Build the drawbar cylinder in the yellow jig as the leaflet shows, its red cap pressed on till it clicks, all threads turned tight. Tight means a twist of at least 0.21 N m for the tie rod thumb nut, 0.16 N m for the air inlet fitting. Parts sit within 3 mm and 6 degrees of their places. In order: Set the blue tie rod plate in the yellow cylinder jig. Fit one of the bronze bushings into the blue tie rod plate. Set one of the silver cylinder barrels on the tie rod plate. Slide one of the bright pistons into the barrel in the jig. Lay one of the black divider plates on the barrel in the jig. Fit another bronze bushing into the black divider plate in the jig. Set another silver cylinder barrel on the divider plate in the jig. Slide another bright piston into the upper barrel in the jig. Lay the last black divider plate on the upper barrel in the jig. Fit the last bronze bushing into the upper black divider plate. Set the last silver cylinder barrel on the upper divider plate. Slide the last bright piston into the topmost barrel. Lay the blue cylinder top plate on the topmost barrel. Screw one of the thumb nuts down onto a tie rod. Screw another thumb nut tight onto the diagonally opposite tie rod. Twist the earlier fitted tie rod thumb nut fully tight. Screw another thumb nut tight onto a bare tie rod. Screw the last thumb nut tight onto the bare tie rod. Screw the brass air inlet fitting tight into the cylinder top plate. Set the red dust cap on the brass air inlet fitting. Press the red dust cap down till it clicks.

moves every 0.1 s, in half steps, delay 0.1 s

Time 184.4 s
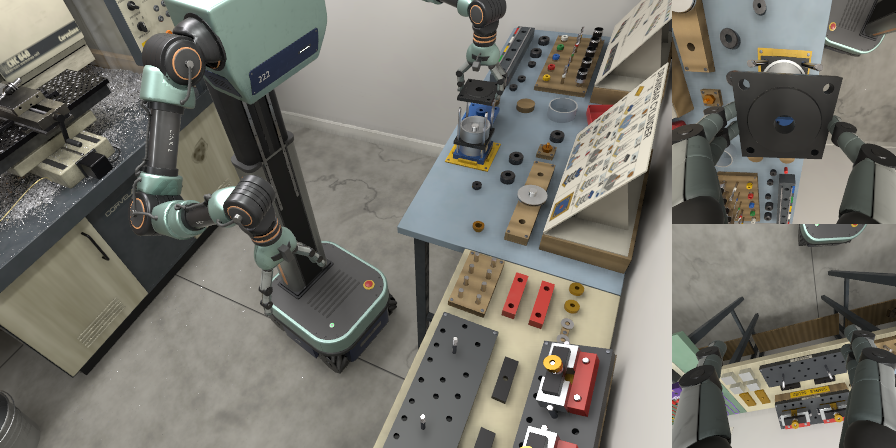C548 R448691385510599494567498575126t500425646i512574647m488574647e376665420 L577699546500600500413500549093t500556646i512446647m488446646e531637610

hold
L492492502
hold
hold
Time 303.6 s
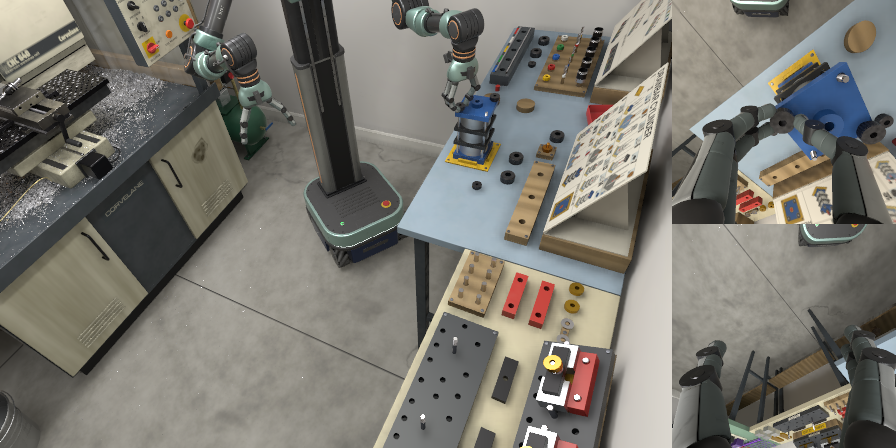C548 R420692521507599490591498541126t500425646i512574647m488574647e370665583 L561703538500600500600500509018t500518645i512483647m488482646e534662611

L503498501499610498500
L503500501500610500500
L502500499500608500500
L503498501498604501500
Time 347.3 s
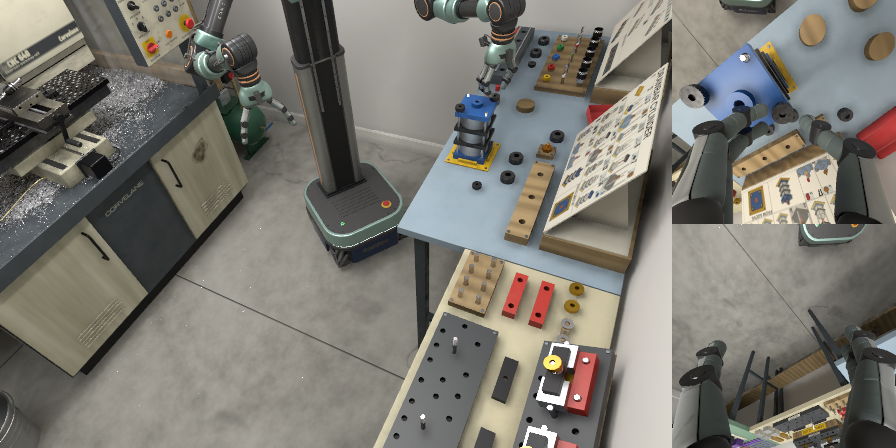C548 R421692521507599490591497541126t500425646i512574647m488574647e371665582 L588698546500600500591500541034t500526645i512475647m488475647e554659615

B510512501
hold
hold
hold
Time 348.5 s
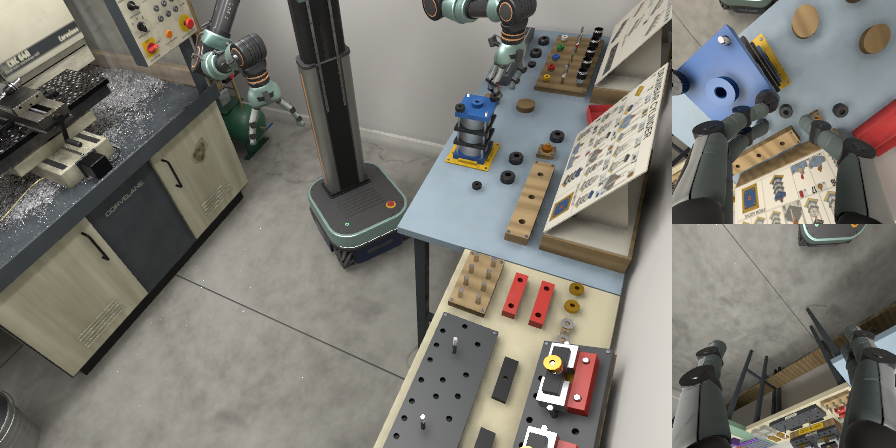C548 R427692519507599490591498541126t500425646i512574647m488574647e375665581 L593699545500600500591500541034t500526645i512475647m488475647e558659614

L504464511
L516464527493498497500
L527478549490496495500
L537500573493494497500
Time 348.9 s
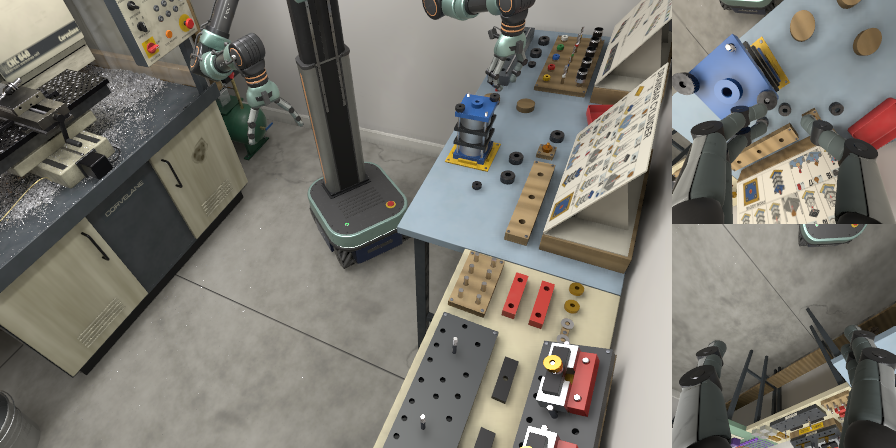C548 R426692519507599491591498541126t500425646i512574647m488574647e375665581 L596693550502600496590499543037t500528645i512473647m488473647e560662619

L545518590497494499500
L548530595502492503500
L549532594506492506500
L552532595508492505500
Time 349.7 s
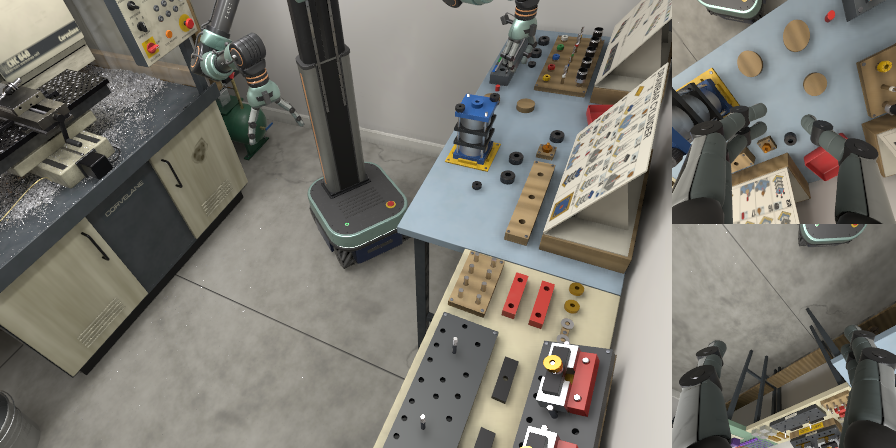C548 R427692519507599491591498541126t500425646i512574647m488574647e375665581 L617705589500600500585500552037t500528645i512473647m488473647e579665657

L549530597500492500500
L548532595500492500500
L548530595500494500500
L549530594500494500500
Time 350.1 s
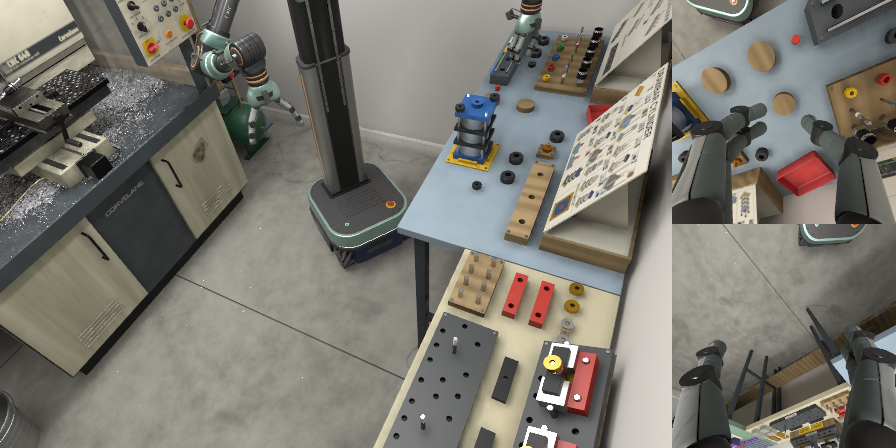C548 R427691520507599490591498541126t500425646i512574647m488574647e375665581 L627712609500600500582500557037t500528645i512473647m488473647e587655678

L549530594500492500500
L549530597500492500500
L548530595500492500500
L548530595500492500500
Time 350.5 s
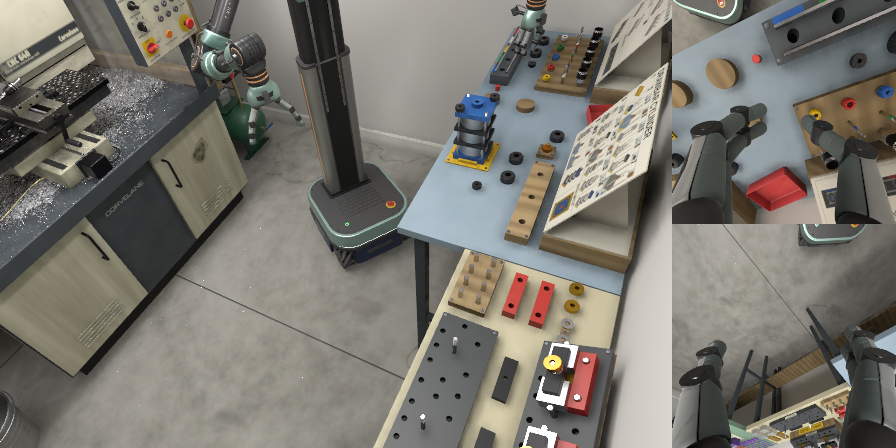C548 R427691520507599490591498541126t500425646i512574647m488574647e375665581 L637718627500600500580500561037t500528645i512473647m488473647e592642691

L549530597500492500500
L549530597500492500500
L547532593500494500500
L541542580501494497500
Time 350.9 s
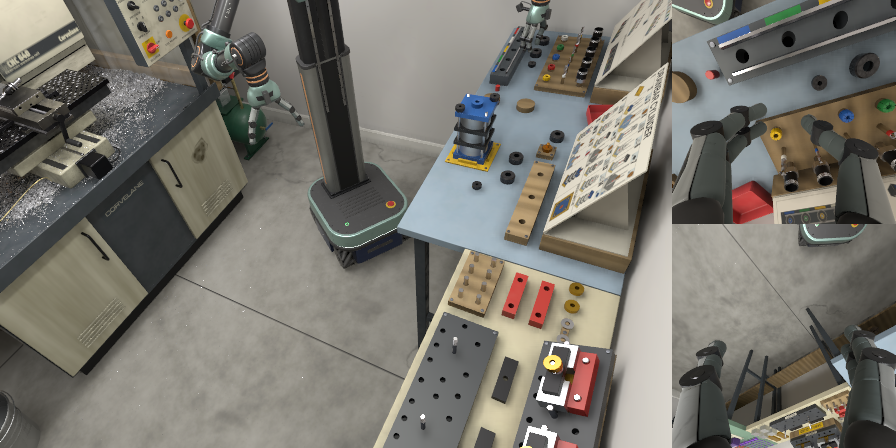C548 R427691520507599490591498541126t500425646i512574647m488574647e375665581 L647725647499600500576501565037t500528645i512473647m488473647e593636696

L530554566
L516552539500498500500
L506542517500498500500
L499524503
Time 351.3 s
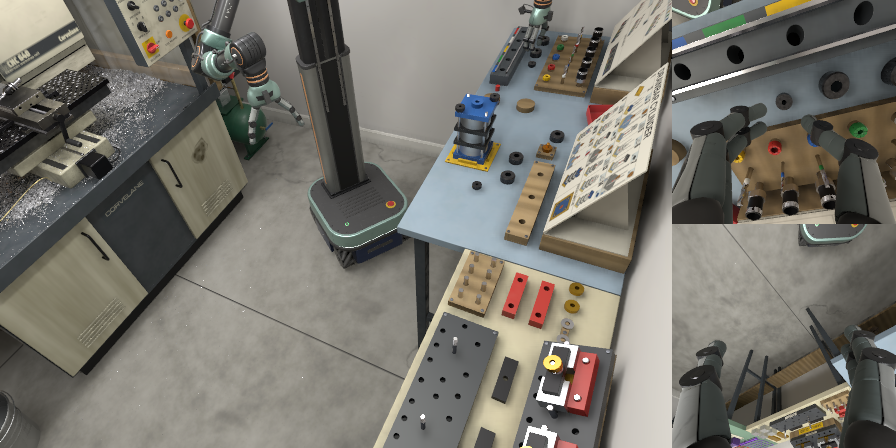C548 R427691520507599490591498541126t500425646i512574647m488574647e375665581 L653736658499600500574501567037t500528645i512473647m488473647e590644692

hold
hold
hold
hold
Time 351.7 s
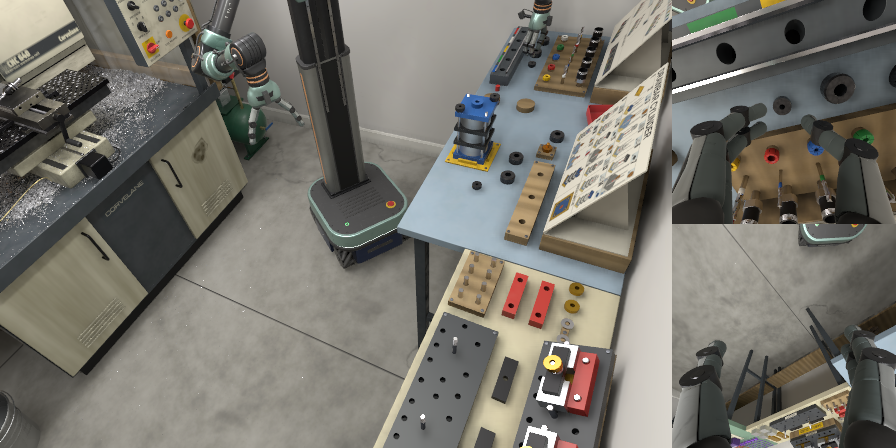C548 R427691520507599490591498541126t500425646i512574647m488574647e375665581 L653738658500600500574500567037t500528645i512473647m488473647e589646692

hold
hold
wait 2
L496496500
hold
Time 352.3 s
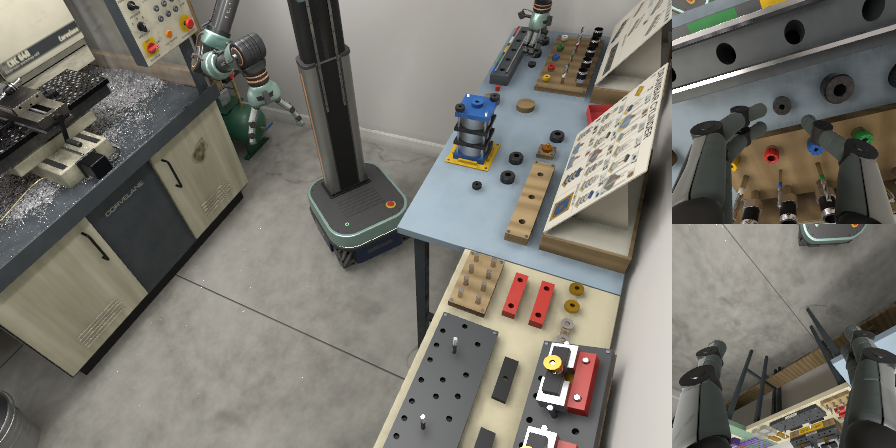C548 R427691520507599490591498541126t500425646i512574647m488574647e375665581 L653738658500600500574500567037t500528645i512473647m488473647e589645692

hold
hold
L499514498500506500500
L498530497500510500500
L498546497
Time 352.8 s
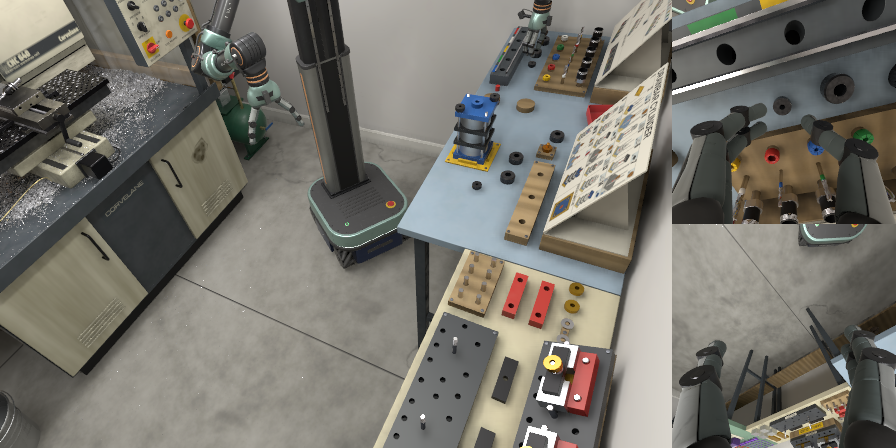C548 R427691520507599490591498541126t500425646i512574647m488574647e375665581 L653740658500600500576500565037t500528645i512473647m488473647e589649689

L499550498
L497542499500502500500
L497528502
hold
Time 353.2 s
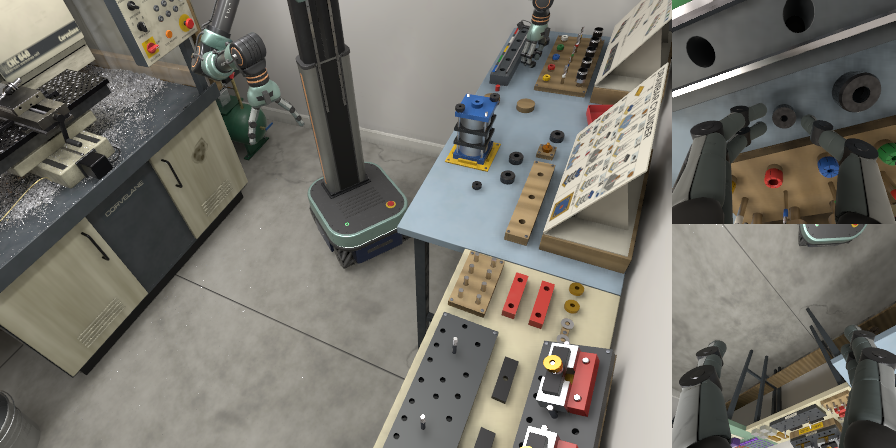C548 R427691519507599490591498541126t500425646i512574647m488574647e375665581 L653750657499600500577501563037t500528645i512473647m488473647e587654681

L497502502
hold
L498498501
hold
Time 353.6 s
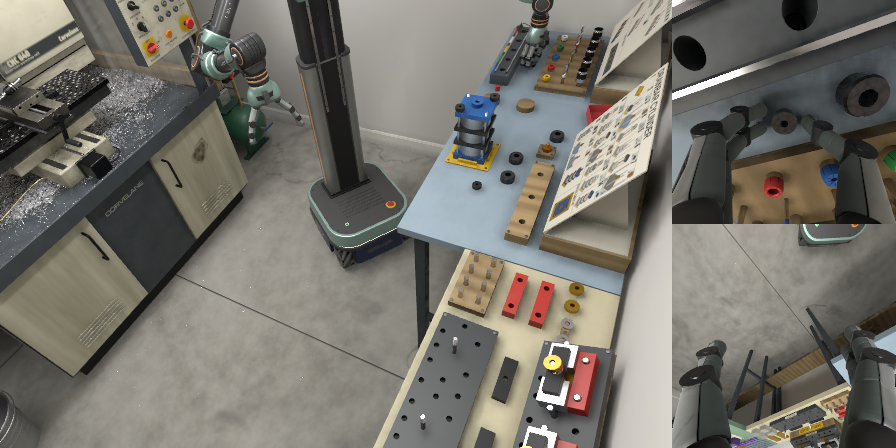C548 R427691520507599490591498541126t500425646i512574647m488574647e375665581 L653751658500600500577500563037t500528645i512473647m488473647e587655681

Lt500496500i500504500m500505500
Lt500495500i500505500m500506500
Lt500495500i500505500m500506500
Lt500495500i500505500m500506500
Lt500495500i500505500m500506500
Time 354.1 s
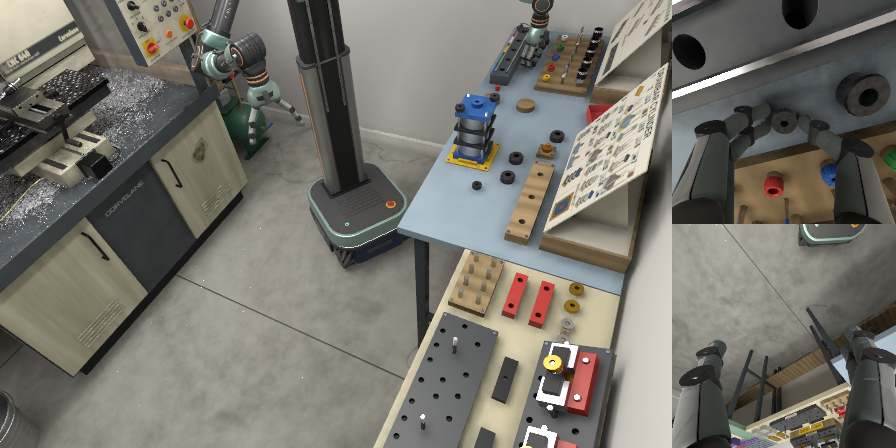C548 R427691520507599490591498541126t500425646i512574647m488574647e375665581 L653751657499600500577500563027t500523645i512478647m488479647e587655680

Lt500495500i500505500m500506500
Lt500501500i500505500m500501500
Lt500501500i500505500
Lt500495498i500502499m500504498
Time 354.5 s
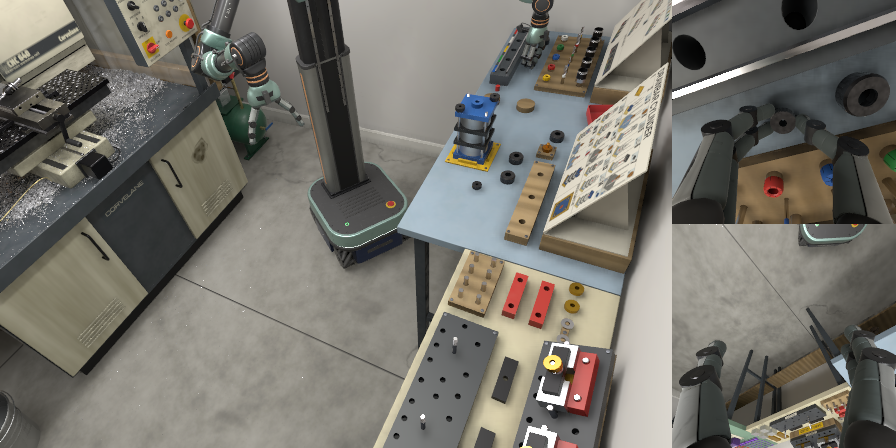C548 R427691520507599490591498541126t500425646i512574647m488574647e375665581 L653751658499600500577500563022t500522646i512483647m488481647e587655681

Lt500490497i500503498m500507497
L498494501t500489497i500503498m500507498
L498480501t500491497i500504498m500507498
L499460498499498498500i500505498m500508498
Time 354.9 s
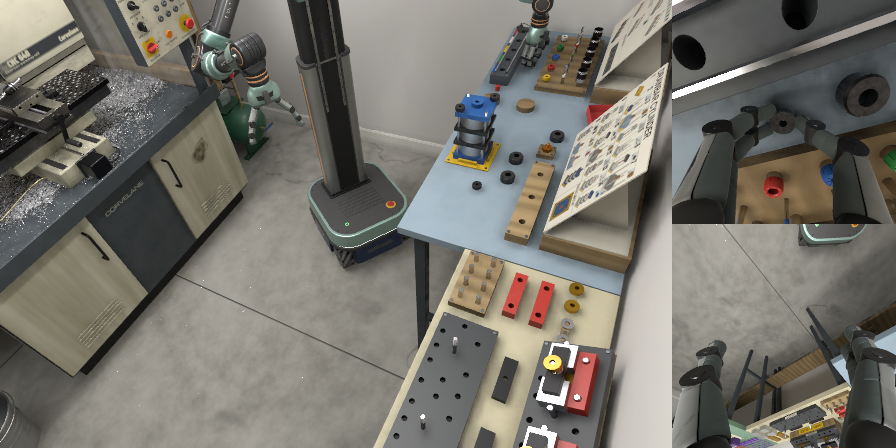C548 R427691519507599490591498541126t500425646i512574647m488574647e375665581 L653751657499600500577500563020t500519645i512483646m488482647e587654682

L497436488499490498500
L491416473500480500500t500491497i500506498m500509497
L485414451500468500500t500490497i500507498m500510497
L480418432500458500500m500511497
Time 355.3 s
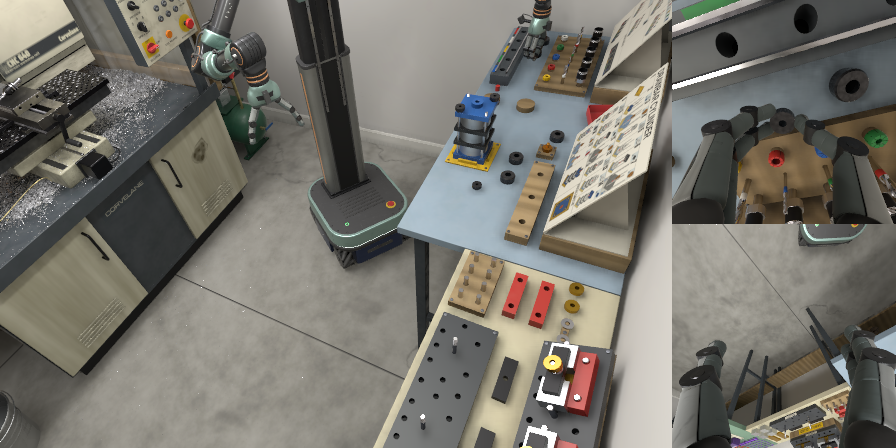C548 R427691520507599490591498541126t500425646i512574647m488574647e375665581 L652735652501600500568500574019t500519645i512483646m488482647e590645692

L481422425500452500500t500489496
L482422424500450500500i500507498
L481422425498450501500m500510496
L482422427498450501500
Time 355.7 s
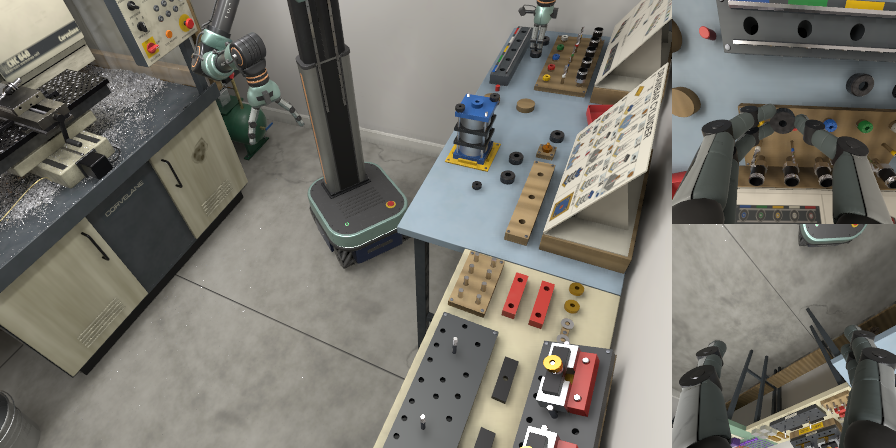C548 R427691519507599490591498541126t500425646i512574647m488574647e375665581 L648718635501600500538500593019t500519645i512483646m488482647e593641690

L482420427498450501500
L481422425498450501500
L477424423500448500500
L473430423500448500500
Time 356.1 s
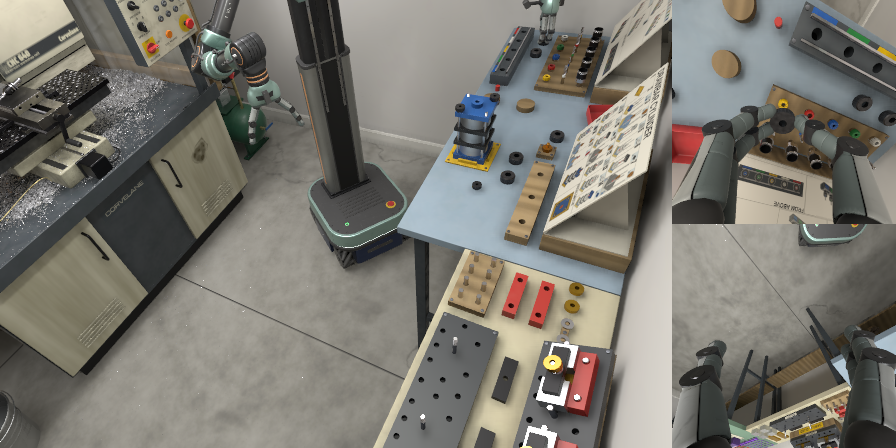C548 R427691520507599490591498541126t500425646i512574647m488574647e375665581 L645704621500600500507500600019t500519645i512483646m488482647e594643681

L461440419500442500500
L449458419500436500500
L438476420500432500500
L431490425500430500500
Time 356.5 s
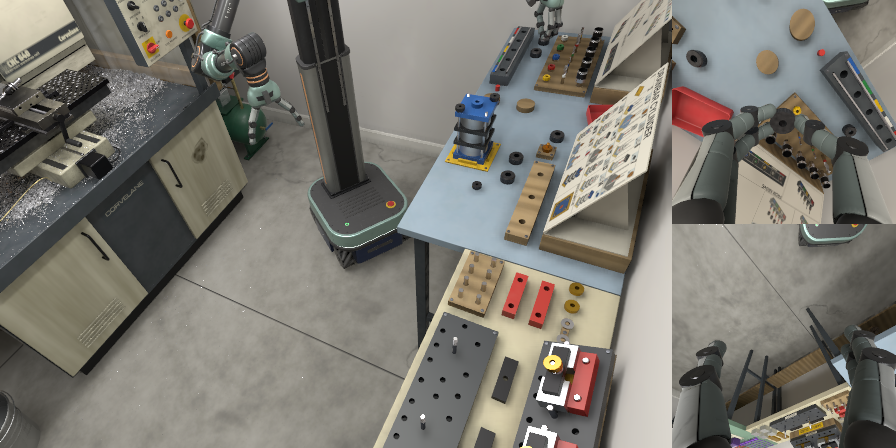C548 R427691519507599490591498541126t500425646i512574647m488574647e375665581 L635693601500600500458500591019t500519645i512483646m488482647e591652666

L429498428500432500500
L431498432498436501500
L442498442495446499500
L449498449491452496500
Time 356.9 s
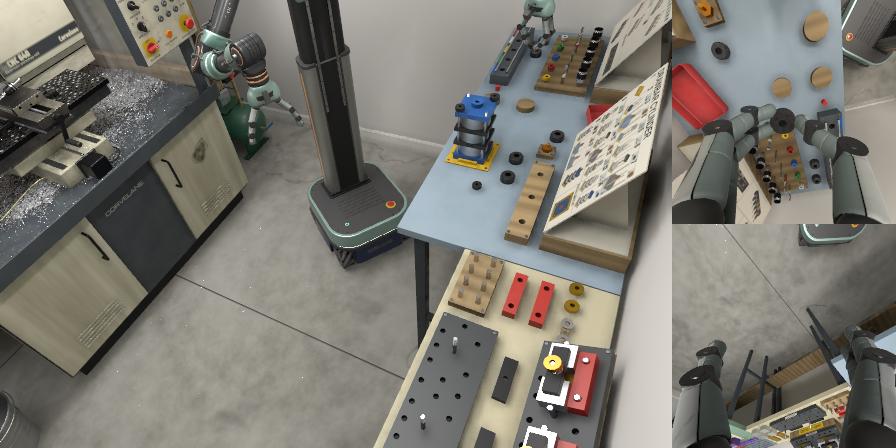C548 R426692519507599490591498541126t500425646i512574647m488574647e375665581 L621693586501600499422501562019t500519645i512483646m488482647e583660653

R499498503 L453498456491454496500
L453498456492454498500
L453498453491456501500
L452498452491456501500
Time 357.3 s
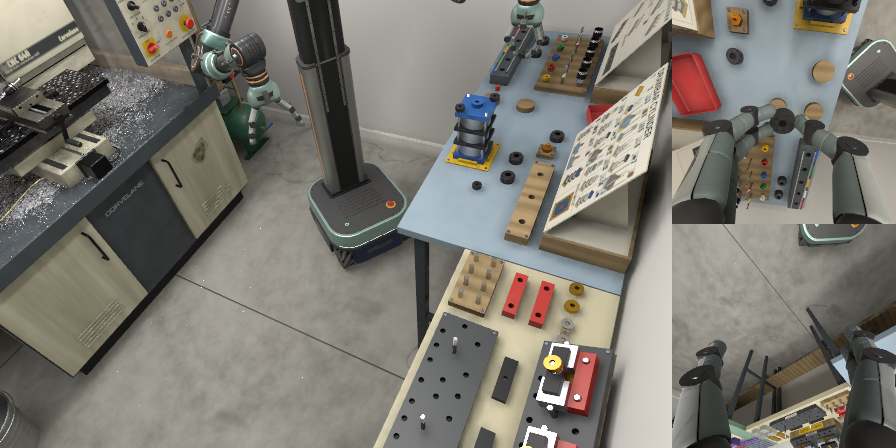C548 R427691520507599490591498541126t500425646i512574647m488574647e375665581 L613693577503600494407505537019t500519645i512483646m488482647e576665646

L452498452491454501500
L449498449491452501500
L442498442493446504500
L436498436496440505500
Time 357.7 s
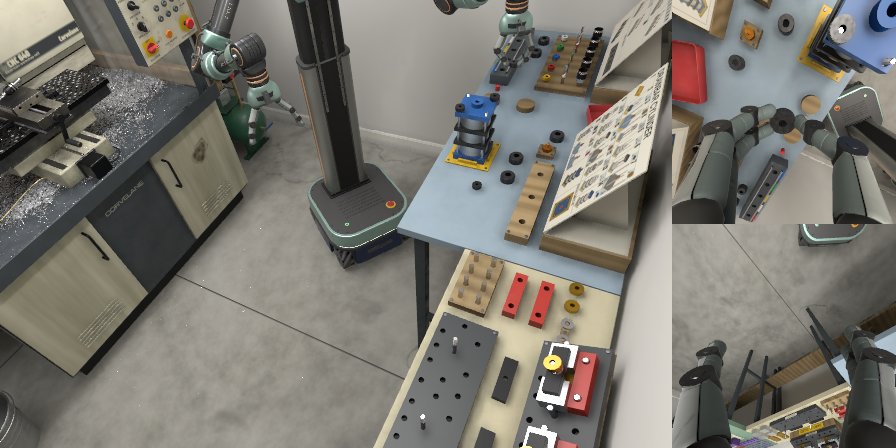C548 R427691519507599490591498541126t500425646i512574647m488574647e375665581 L601693564505599489400505497019t500519645i512483646m488482647e566668636

L434498432497436507500
L436498436497440507500
L444498442500446507500
L451496450504452507500
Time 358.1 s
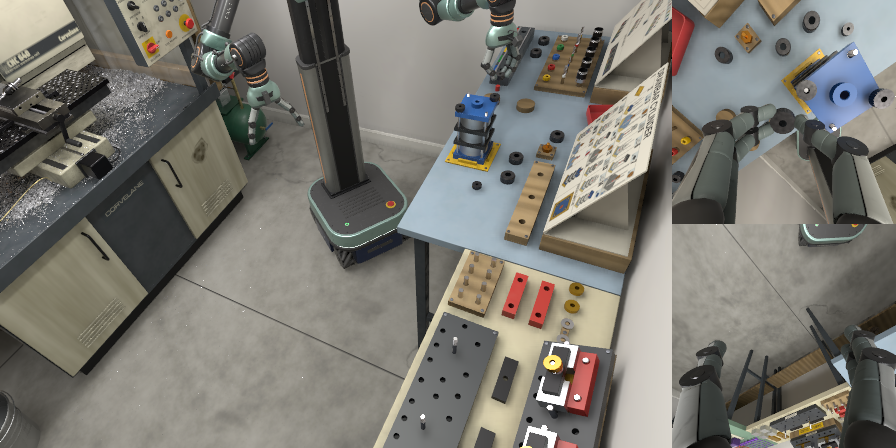C548 R426692519507599491591498541126t500425646i512574647m488574647e375665581 L587693550505599491411500455019t500519645i512483646m488482647e553667622

L455496452510456508500
L456498454511456510500
L454498451509454507500
L451498450505452504500
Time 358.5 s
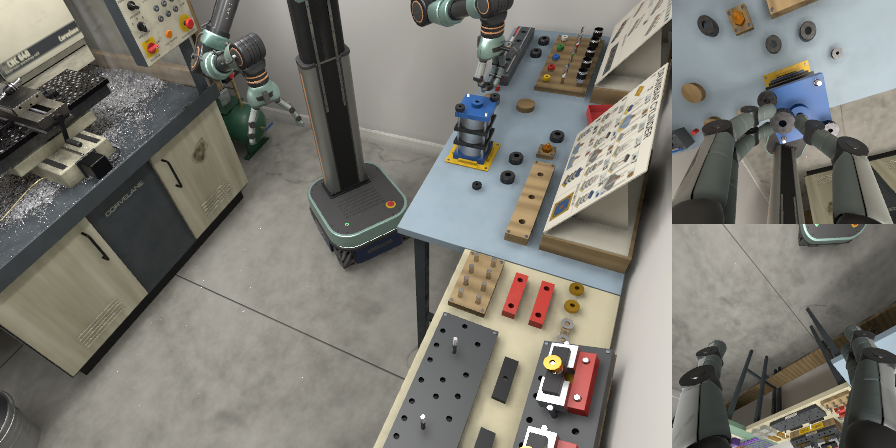C548 R426692519507599490591498541126t500425646i512574647m488574647e375665581 L579693541501600498428499431019t500519645i512483646m488482647e547660610

L454502455501456502500
L463508466500464500500
L479518480500478500500
L491528493
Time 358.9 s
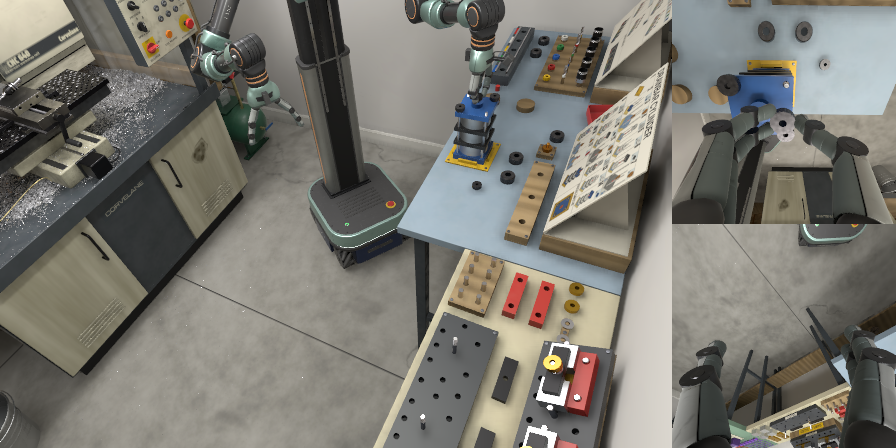C548 R426692519507599491591498541126t500425646i512574647m488574647e375665581 L570695531500600500451500413019t500519645i512483646m488482647e542655604

L500520500498498501500
L501506502
hold
hold
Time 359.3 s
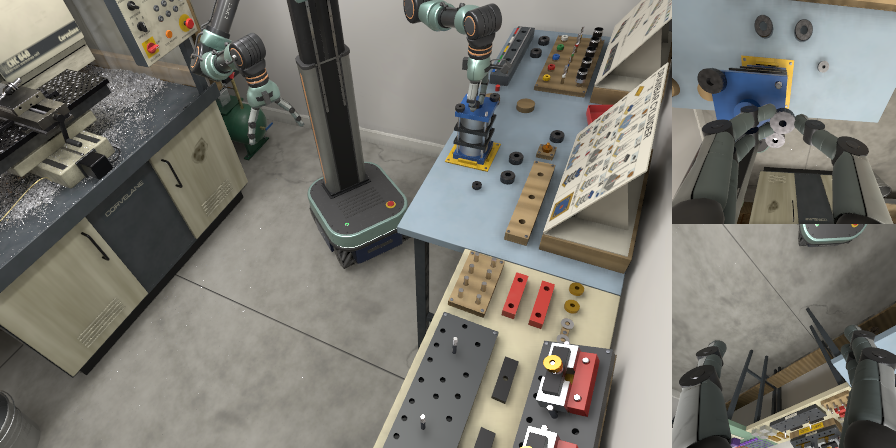C548 R426692519507599490591498541126t500425646i512574647m488574647e375665581 L570698530500600500453500412019t500519645i512483646m488482647e542656604

hold
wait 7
L500498504
L503498505
hold
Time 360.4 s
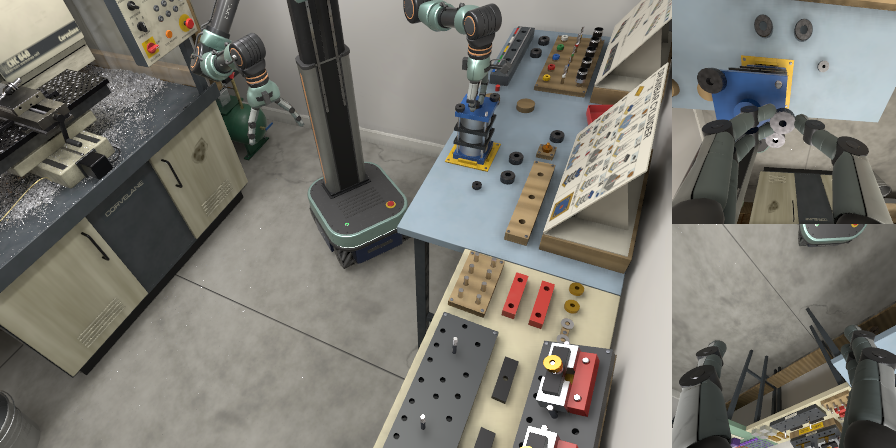C548 R426692519507599491591498541126t500425646i512574647m488574647e375665581 L570698531500600500453500412019t500519645i512483646m488482647e542656604

L503498505
hold
hold
L513502499
